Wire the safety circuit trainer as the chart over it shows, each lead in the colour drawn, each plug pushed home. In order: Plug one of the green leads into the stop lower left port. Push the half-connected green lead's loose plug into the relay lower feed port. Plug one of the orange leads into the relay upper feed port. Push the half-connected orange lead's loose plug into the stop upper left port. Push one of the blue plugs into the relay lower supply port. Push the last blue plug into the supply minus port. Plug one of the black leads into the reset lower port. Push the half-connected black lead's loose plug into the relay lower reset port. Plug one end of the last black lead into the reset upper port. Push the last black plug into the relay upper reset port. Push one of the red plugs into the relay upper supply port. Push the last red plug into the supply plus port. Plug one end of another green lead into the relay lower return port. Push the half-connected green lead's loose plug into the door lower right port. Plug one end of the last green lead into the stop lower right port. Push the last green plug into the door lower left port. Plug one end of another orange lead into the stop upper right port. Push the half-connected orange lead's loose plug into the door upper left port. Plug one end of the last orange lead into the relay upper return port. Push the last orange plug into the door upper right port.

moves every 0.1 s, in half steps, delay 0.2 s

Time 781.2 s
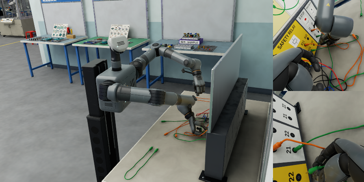C523 R594713579588528461454570446000t516538623i525559626m506543621r486542556e517639559 L594680652500600500484500599013t517475608i526433609m506457575r487460566e530616737

R533498487503502508500
R530500486504500505500
R527498486
R523500487
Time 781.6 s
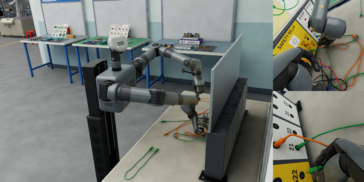C523 R598713577586532461451569447000t516538623i525559626m506543621r486542556e518640560 L594680652500600500484500599013t517475608i526433609m506457575r487460566e530616737

R520500487500500500500
R522498485
R524500486
R525500483
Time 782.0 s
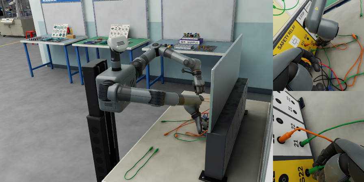C523 R603713575586533461450569448000t516538622i525559626m506543621r486542556e518641561 L594680652500600500484500599013t517475608i526433609m506457575r487460566e530616737

R522500483
hold
hold
hold
